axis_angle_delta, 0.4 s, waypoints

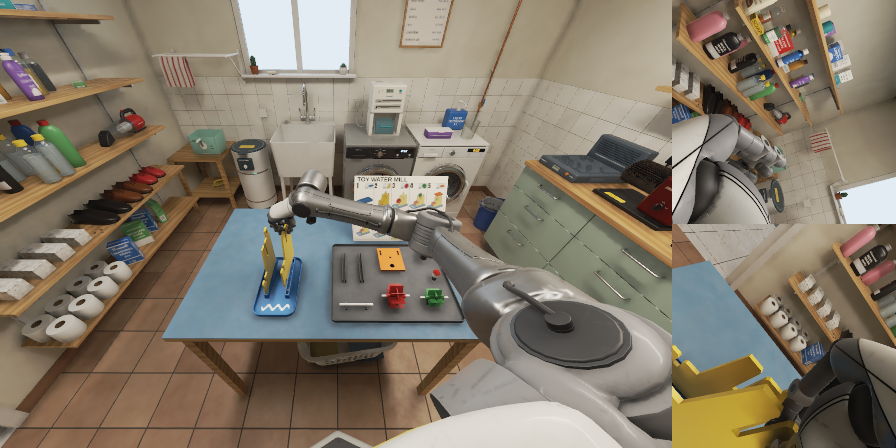R 732 -125 1043, 26 -10 -96, 37 93 0, 1, tips 17 40 135, 25 57 136, 6 57 135, -12 54 132. L 509 354 1468, 69 -71 16, -72 -64 26, 104, tips 9 10 133, 25 -112 135, 6 -113 135, -11 -113 131. Base. Head -26 41. Camera 132 -34 1578, 68 -33 -65, -43 -90 0

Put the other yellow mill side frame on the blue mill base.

right position: 0.0 0.0 -0.8; rotation: 0.74 -0.64 -0.20 0.3; gripper: 0.0; thumb: 0.0 1.8 -0.6; index: -0.2 -1.1 -0.4; middle: 0.1 -0.2 -0.1; ring: 0.0 -0.3 -0.1
left position: -0.1 -0.2 0.0; rotation: 0.78 -0.55 -0.29 0.2
base: 0.0 0.0 0.0
head: 0.2 0.0
